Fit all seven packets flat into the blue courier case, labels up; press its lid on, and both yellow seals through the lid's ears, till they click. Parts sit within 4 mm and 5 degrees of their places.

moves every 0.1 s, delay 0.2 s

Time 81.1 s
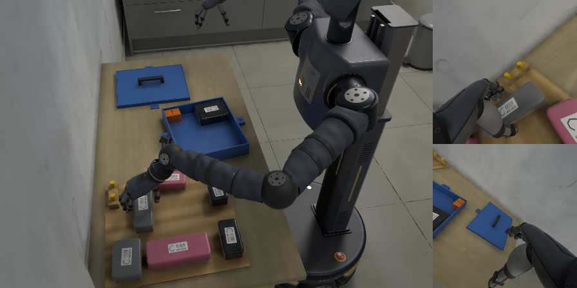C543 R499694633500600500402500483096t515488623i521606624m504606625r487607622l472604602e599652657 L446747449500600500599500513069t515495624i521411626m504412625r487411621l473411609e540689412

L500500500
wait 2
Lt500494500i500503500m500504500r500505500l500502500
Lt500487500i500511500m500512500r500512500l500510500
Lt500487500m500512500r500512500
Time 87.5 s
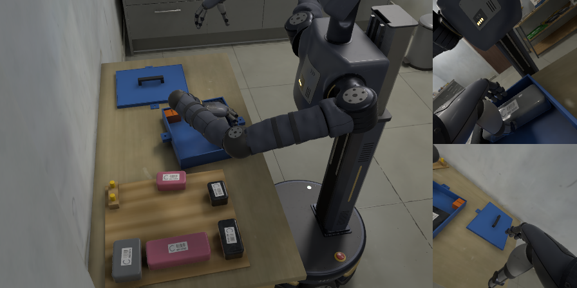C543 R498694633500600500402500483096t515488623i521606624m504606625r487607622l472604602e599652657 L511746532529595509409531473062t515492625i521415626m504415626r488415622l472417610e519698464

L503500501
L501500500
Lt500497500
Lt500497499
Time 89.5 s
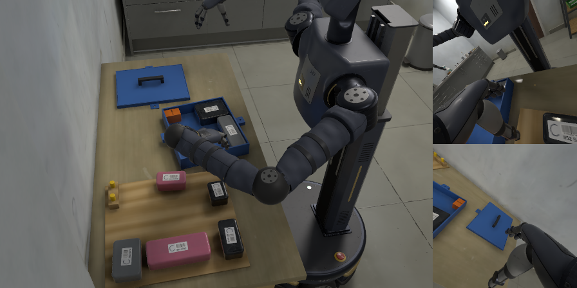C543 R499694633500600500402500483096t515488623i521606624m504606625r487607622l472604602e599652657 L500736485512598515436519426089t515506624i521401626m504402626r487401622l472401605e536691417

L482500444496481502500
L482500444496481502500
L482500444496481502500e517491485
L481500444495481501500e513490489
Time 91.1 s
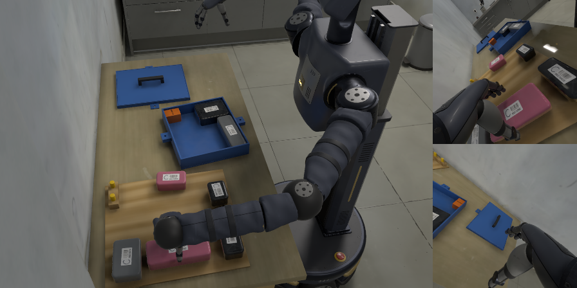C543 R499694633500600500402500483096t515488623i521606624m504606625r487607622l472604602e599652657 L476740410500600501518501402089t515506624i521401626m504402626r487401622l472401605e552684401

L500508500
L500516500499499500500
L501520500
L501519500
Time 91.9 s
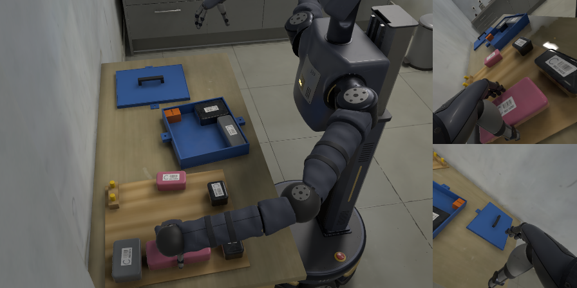C543 R499694633500600500402500483096t515488623i521606624m504606625r487607622l472604602e599652657 L476749410500600500519500402089t515506624i521401626m504402626r487401622l472401605e552688402

Lt500496500i500503500m500503500r500503500l500503502
Lt500488500i500511500m500511500r500511500l500510504
Lt500488500r500511500
L500500500t500489500i500510500m500511500r500511500l500508502
Lt500496500i500499500m500500499r500499500l500502501
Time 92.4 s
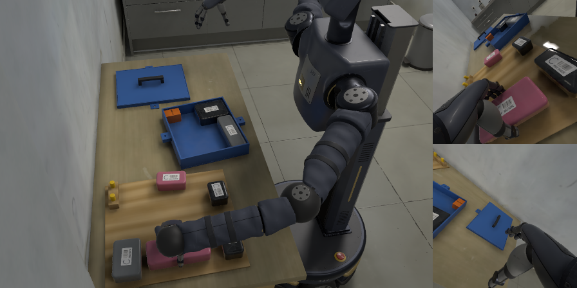C543 R499694633500600500402500483096t515488623i521606624m504606625r487607622l472604602e599652657 L476749410500600500519500402075t515498625i521408626m504408626r488408622l472407608e552688402

Lt500483500i500504500m500502499r500501500
Lt501471498i500510500m501504499r500502500
Lt501470498i499514500m501508499r500503500
L500498500t501469497i499517500m500511499l500502500
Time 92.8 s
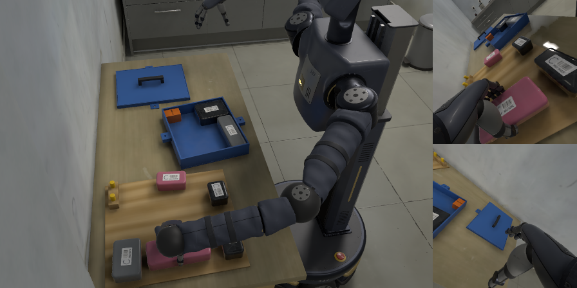C543 R499694633500600500402500483096t515488623i521606624m504606625r487607622l472604602e599652657 L476749409500600500519500402072t515496624i521409626m504409625r487409622l472411609e552688402

L500490500l500503500
L500480501
L501467508m501511499r501504500
L503459518e510483491
L505468535501499500500e514485490
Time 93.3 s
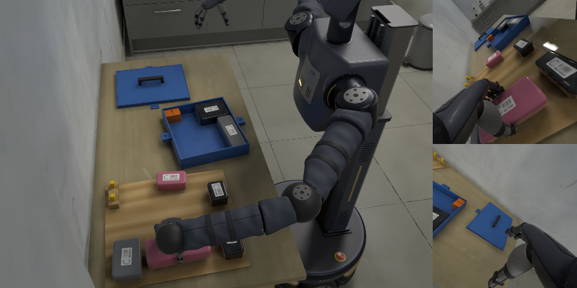C543 R498694633500600500402500483096t515488623i521606624m504606625r487607622l472604602e599652657 L476745409500600499519499402071t516495625i520409625m503409625r487409622l472414609e552687401

L507485550501498500500
L508495557500498500500
L508498558500498500500t499470496
L508499559501498500500
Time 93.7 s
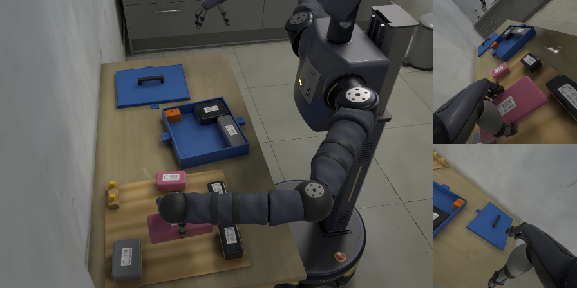C543 R499694633500600500402500483096t515488623i521606624m504606625r487607622l472604602e599652657 L478733424500600500520500402071t516495625i521409626m504410625r488409622l472414609e557682397

L508499559501498500500e495499503
L508499558e491497505
R500500500 L508499558500499500500e487499508
L508500559501498500500e483500511
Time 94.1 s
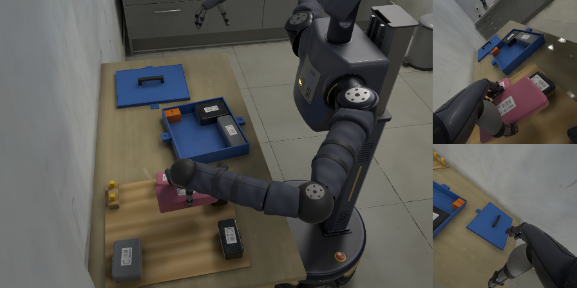C543 R499694633500600500402500483096t515488623i521606624m504606625r487607622l472604602e599652657 L481733450500600500523500403071t515495624i521409626m504409625r488409622l472414609e557682398

L508500558501498500500
L508499558
L508498559500498500500
R501500501 L508499559e473497524
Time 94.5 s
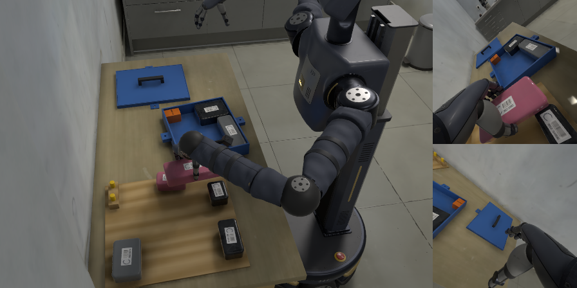C543 R498694633500600500402500483096t515488623i521606624m504606625r487607622l472604602e599652657 L485733476500600500526500403071t515495624i521409626m504409625r488409622l472414609e549682403

L508500557501498501500e473497527
L508502552e476500527
L507503546500499500500e478500527
L505505533500499500500e484501521
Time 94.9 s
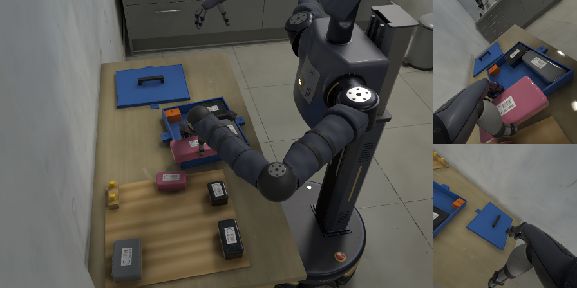C543 R499694633500600500402500483096t515488623i521606624m504606625r487607622l472604602e599652657 L488733502500600500528500404071t515495624i521409626m504409625r488409622l472414609e537681413

L503505519
R500499499 L501503507
L500500501
hold
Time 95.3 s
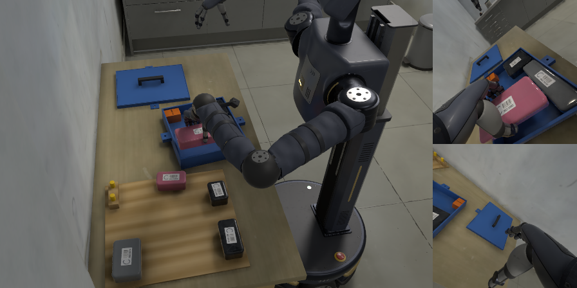C543 R499694634500600500402500483096t515488623i521606624m504606625r487607622l472604602e599652657 L490735517500600499529499404071t515495624i521409626m504409625r488409622l472414609e530682423

hold
L501504500
L501510499
L500517499
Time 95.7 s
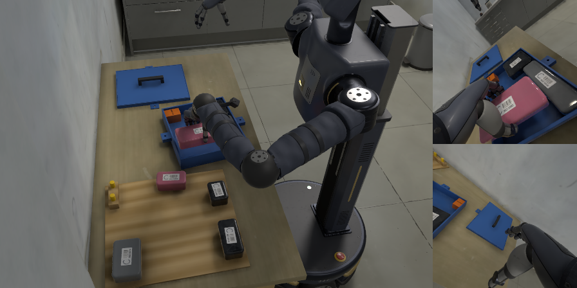C543 R499694633500600500402500483096t515488623i521606624m504606625r487607622l472604602e599652657 L490735517500600500529500404071t515495624i521409626m504409625r488409622l472414609e530682423

L500523499
L501525500500501500500
L500521500
L500514500
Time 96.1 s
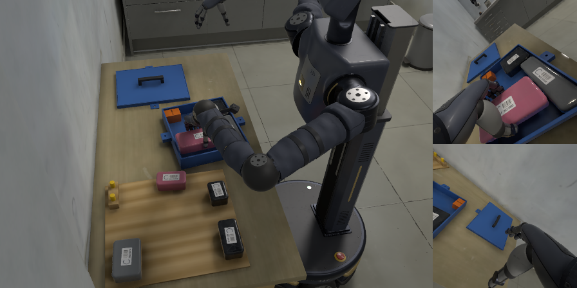C543 R499694633500600500402500483096t515488623i521606624m504606625r487607622l472604602e599652657 L490741517500600500529500404071t515495624i521409626m504409625r488409622l472414609e530686423

L500507500
Li501517500r500504500
hold
hold
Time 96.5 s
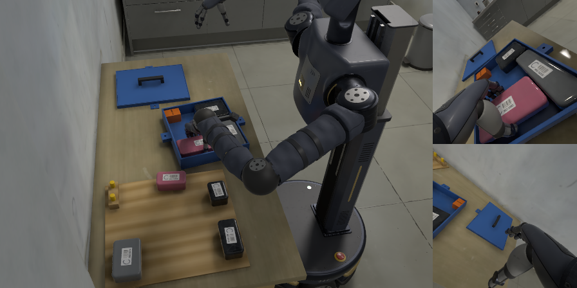C543 R499694633500600500402500483096t515488623i521606624m504606625r487607622l472604602e599652657 L490749517500600500529500404071t515495624i521409626m504409625r488409622l472414609e531690424

L500500500t500485500i500508500m500505500r500502500
L500499500498500499500t501500500i499500500m499500500r500501500
L500495502493500498500t500501500i499498500m500498500r500498500l500498500
L500491502487499497500t500502500i500497500m500497500r500497500e485479518
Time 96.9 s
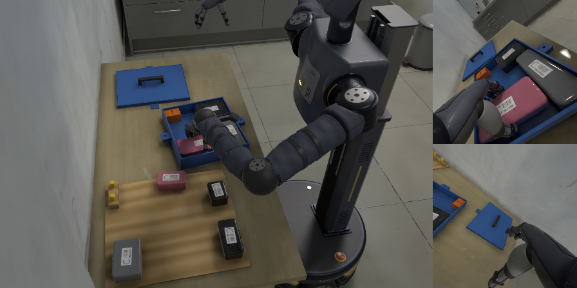C543 R499694633500600500402500483096t515488623i521606624m504606625r487607622l472604602e599652657 L490750517500600500529500404071t515495624i522410626m504409625r488409622l472414609e531690424

L500490502485499496500t499503500i500496500m500496500r500495500l500497500e484477521
L501492499487499496500t500504500m500496500l500496499e488483518
L503496492492500497500t500504500i500499500m500499500r500499500l500493498e496490505
L504499487t500502500i500501500l500494498
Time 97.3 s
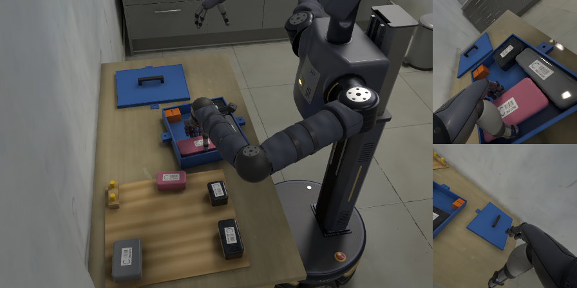C543 R499694633500600500402500483096t515488623i521606624m504606625r487607622l472604602e599652657 L490747517505599484529483406078t515498624i521406626m504406625r488406622l472411609e525683430

L504500488
R500499499 L503500492i500502500
Li500502500
Lm500502500
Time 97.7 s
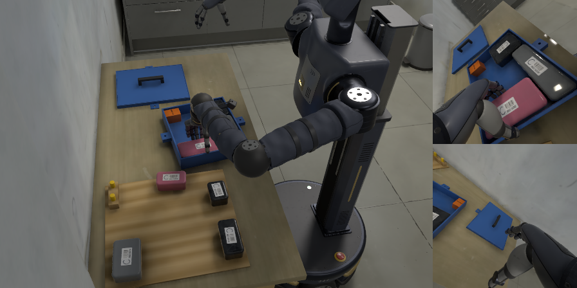C543 R499694633500600500402500483096t515488623i521606624m504606625r487607622l472604602e599652657 L492746513507597477529476407083t515502624i521405625m504404625r488405622l472405607e525681430

Li500502500
Lm500501500
L500498500t500495500r500504500l500504501
L500491500i500501500
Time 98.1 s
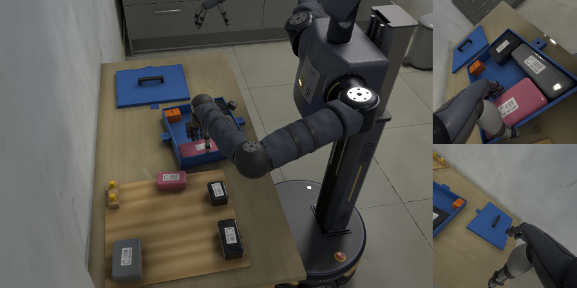C543 R499694633500600500402500483096t515488623i521606624m504606625r487607622l472604602e599652657 L492746512507597477529476407082t515502624i521405625m504405625r488405622l472405607e526681429

L499484497t500495500r500505500
L491479486503502501500t500497500i500503500m500502500
L482479473505505501500t500488501i500509501m500505500
L474486462507507501500t500499500i500504500m500505500
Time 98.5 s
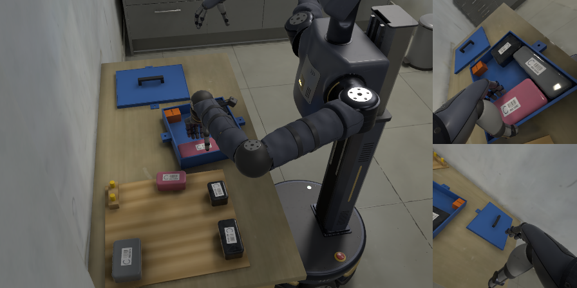C543 R499694633500600500402500483096t515488623i521606624m504606625r487607622l472604602e599652657 L491741511507597478528477407076t515497624i521406625m504406625r488410622l473412610e526679429

L469495456508509502500t500492500i500504500m500502500
R500500500 L467501453508509502500t500505500i500499500m500501500
L467502453508509501500i500499500m500501500e510511490
L470504458508508501500t500505500e504510497
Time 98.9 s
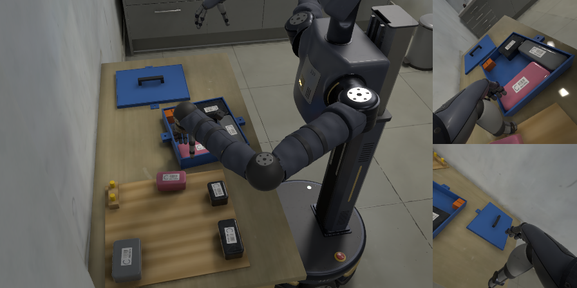C543 R499694633500600500402500482096t515488623i521606624m504606625r487607622l472604602e599652657 L479736494502599488518488402064t515490625i521413625m504410625r488410622l473413610e532681419

L475507465507507501500e501509501
L483509476504505501500
L491508487502503501500
L497505495
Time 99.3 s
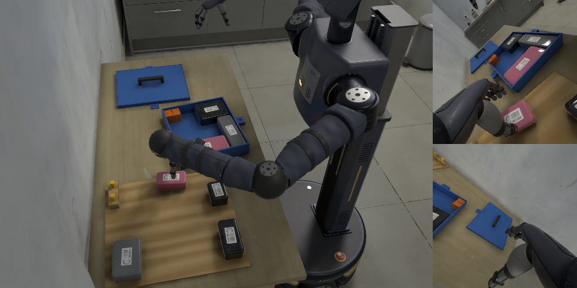C543 R499694633500600500402500483096t515488623i521606624m504606625r487607622l472604602e599652657 L467738478500600499507499400069t515495625i521411625m504411625r488410622l473413610e535685417

L499501499
hold
hold
L501508499
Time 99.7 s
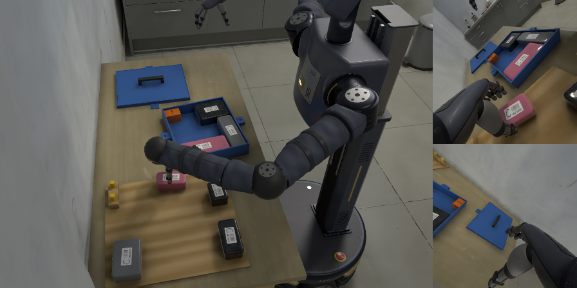C543 R499694633500600500402500483096t515488623i521606624m504606625r487607622l472604602e599652657 L465740475500600500505500400069t515495625i521411625m504411625r488410622l473413610e534687418

L502516499500499499500
L501519499
L500517500
L500512500
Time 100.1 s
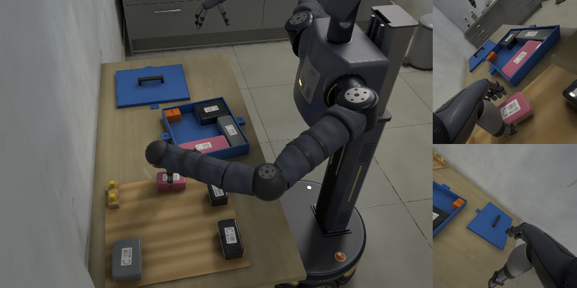C543 R499694633500600500402500483096t515488623i521606624m504606625r487607622l472604602e599652657 L466744475501600500506500400069t515495625i521411625m504411625r488410622l473413610e535689418

L500506500
hold
hold
hold
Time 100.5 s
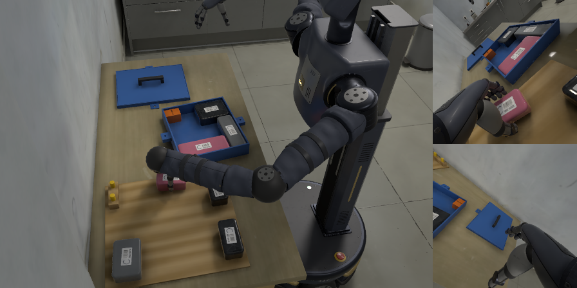C543 R499694633500600500402500483096t515488623i521606624m504606625r487607622l472604602e599652657 L466749475501600500506500400069t515495625i521411625m504411625r488410622l473413610e535692419

Lt500494500i500508500m500508500r500508500l499505500
Lt500490500i500512500m500512500r500512500l499509500
Lt500490500i500512500m500512500r500512500
Lt500491500i500505500m500505500r500505500l500503498
Lt500496500i500502500m500500499r500501500l500501499
Lt501484498i500507499m500502499r500502500
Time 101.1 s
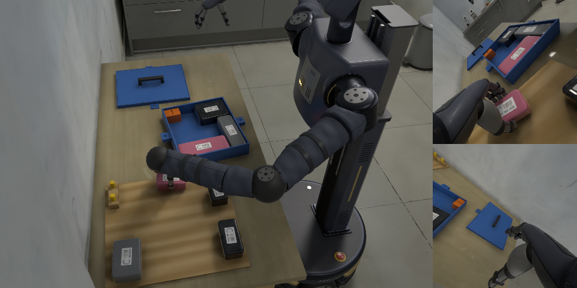C543 R499694633500600500402500483096t515488623i521606624m504606625r487607622l472604602e599652657 L466749475500600500506500400055t515489625i521420626m504420625r488419622l473421611e535692419

Lt501474495i499512498m500506498r500503499
Lt501471494i499514497m500508498r500504499
L500496500t501470494i499518497m500511498l500502500
L500487500i500519497l500504500
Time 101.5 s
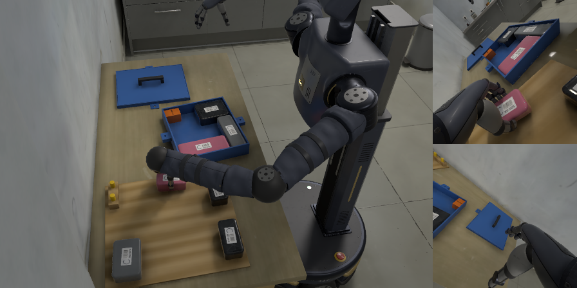C543 R499694633500600500402500483096t515488623i521606624m504606625r487607622l472604602e599652657 L466749475500600500506500400052t516487625i521421626m504420625r488421622l473423610e535692419

L501474503500502501500m501511498
L504462508500505501500t500471493i500518497e495481499
L510463521500513500500e490481507
L516477538500523499500e483489521
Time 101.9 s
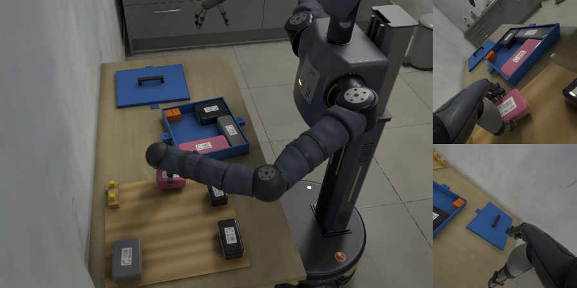C543 R499694633500600500402500483096t515488623i521606624m504606625r487607622l472604602e599652657 L466743476500600500505500400051t516487625i521421625m503421625r487422621l473426610e534689418

L521490549499530500500
L522496552500533500500
L522499552500533500500
L523500552500533500500
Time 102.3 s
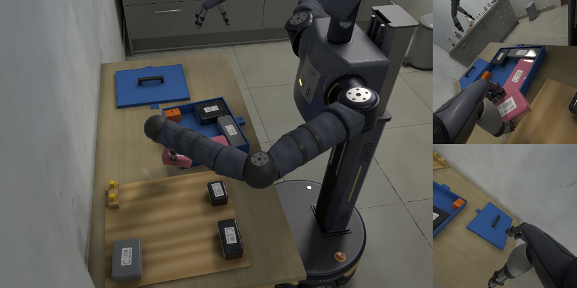C543 R499694633500600500402500483096t515488623i521606624m504606625r487607622l472604602e599652657 L471733488500600500479500402051t516487624i521422625m504422625r487422621l473426610e528684426

L523500552500533500500e482496550
R500500500 L522501552500532500500
L521501550500530500500
L520503545500528499500
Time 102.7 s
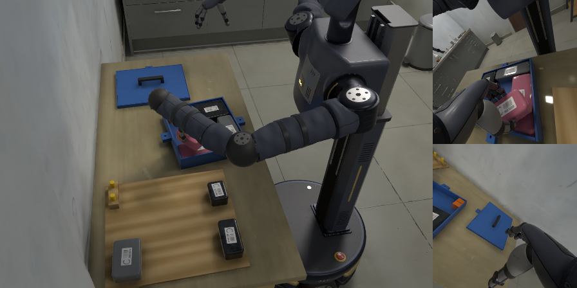C543 R499694633500600500402500483096t515488623i521606624m504606625r487607622l472604602e599652657 L482732514500600500429500429051t516487624i521422625m504422625r487422621l473426610e519684446

L516505534500522500500
L510506522500514500500
L505504511500507500500t499470494m500510498
hold
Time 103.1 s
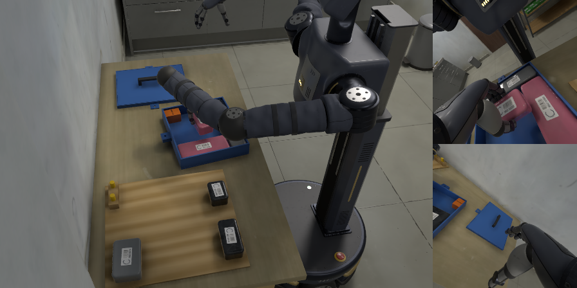C543 R499694633500600500402500483096t515488623i521606624m504606625r487607622l472604602e599652657 L490734533500600500407500464051t516487624i521422625m504422625r487422621l473426610e516684469

L500500500
hold
hold
L501504500
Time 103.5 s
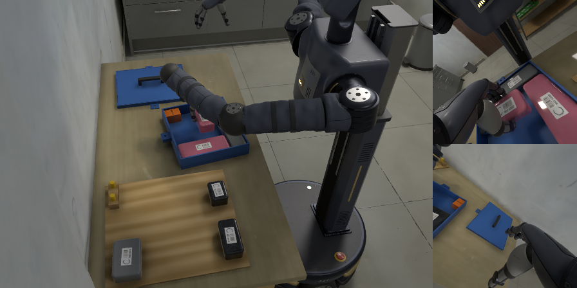C543 R498694633500600500402500483096t515488623i521606624m504606625r487607622l472604602e599652657 L491735536500600500405500470051t514487624i521422625m504421625r487421621l473426610e516685473

L501510499500501500500
L501518499e501505501
L500523500
L500524500
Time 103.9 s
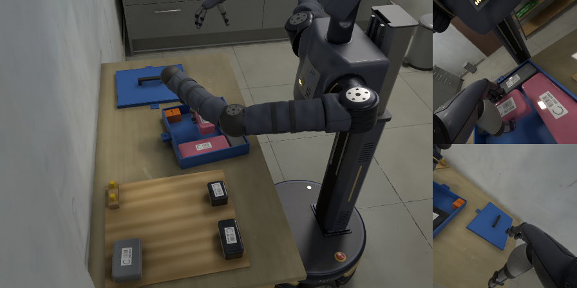C543 R499694633500600500402500483096t515488623i521606624m504606625r487607622l472604602e599652657 L492738536500600500404500471051t514488624i521422625m504422625r487421621l473426610e516686473

L500522500
L500514500
L501507500
hold
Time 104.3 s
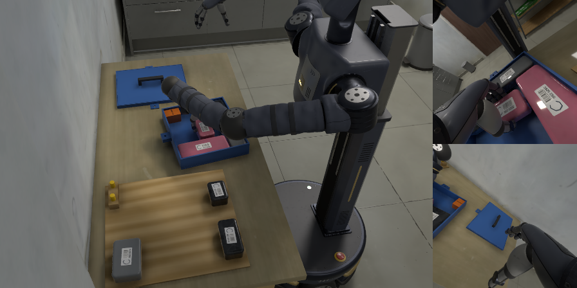C543 R498694633500600500402500483096t515488623i521606624m504606625r487607622l472604602e599652657 L492748536500600500404500471051t514488624i521422625m504422625r487421621l473426610e517690475

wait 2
Lt500484498i500509499m500505499r500502500
L499499499501500498500t499500500i500501500m500501500r500501500
L499497499502500493500t500501500i500498500m500498500r500498500l500498500
L499494499503500489500t500502500i500497500m500497500r500497500l500497500
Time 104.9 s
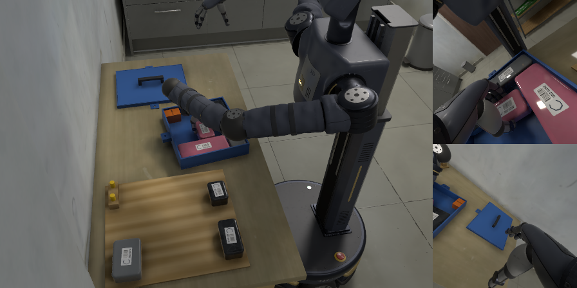C543 R499694633500600500402500483096t515488623i521606624m504606625r487607622l472604602e599652657 L492749536500600500404500471051t514488624i521422625m504421625r487421621l473426610e517691475

L500494499504500488500t500502500i500496500m500496500r500495500l500495500
L503495500504500489500t500504500i500495500m500495500r500495500l500491500
L511497504502500493500t501502500m500497500l500489500
L519499506t501500500i500498500
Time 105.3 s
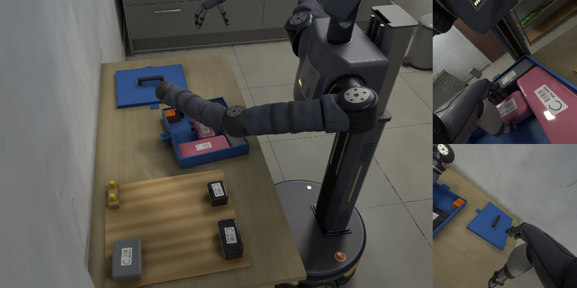C543 R498694633500600500402500483096t515488623i521606624m504606625r487607622l472604602e599652657 L492747536514599505405515471058t514491624i521419625m504418625r487418622l472423610e518692480

L516500504t501498500
L509500502e499500493
L504500501t500498500
Lt500498500
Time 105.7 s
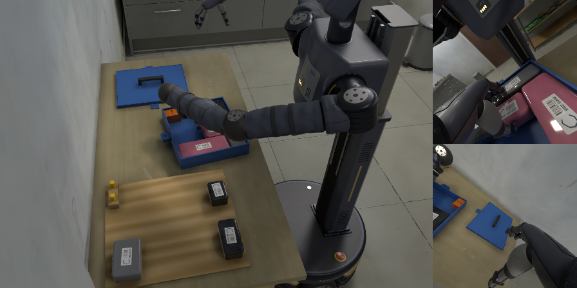C543 R499694633500600500402500483096t515488623i521606624m504606625r487607622l472604602e599652657 L498746538520598506406521471063t515493624i521415626m503416625r487415622l472412610e519695478

hold
hold
L500489500t500508500i500491500m501491500r500491500l500492497e497491498
L499479497500498500500t500516500i500486500m501486500r500487500l500488495e495483489
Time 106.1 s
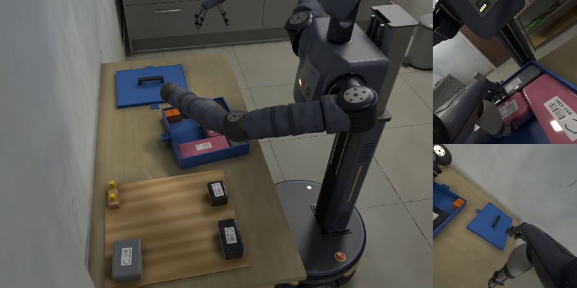C543 R498694633500600500402500483096t515488623i521606624m504606625r487607622l472604602e599652657 L499747538520598506407521471062t515492624i521415626m503416625r487415622l472412610e518694477

L492476481500488501500t500513500r500488500l500490496e494486465
L485479463499478501500m500493500e499491441
L479487449499470501500
L477495443499466502500t500499500
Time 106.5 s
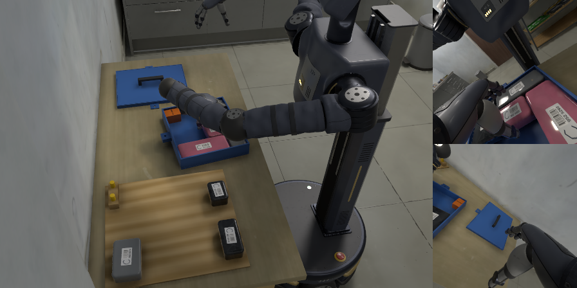C543 R499694634500600500402500483096t515488623i521606624m504606625r487607622l472604602e599652657 L498739535519598507409520464088t515505625i521402626m504403625r487403622l472402605e517690470

L477499442499464502500
L477499444498464501500
L477500444498465501500
L476500444498465501500
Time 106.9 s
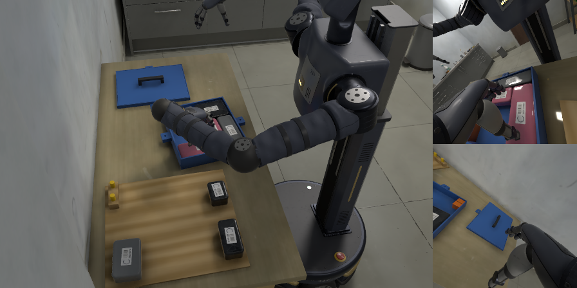C543 R498694633500600500402500483096t515488623i521606624m504606625r487607622l472604602e599652657 L488736511511599513437517424089t515505625i521401626m504401626r487401622l472401605e523689438

L476500443498464501500e529493457
L476500444497465501500
L477500444497465500500
L477500445498465500500
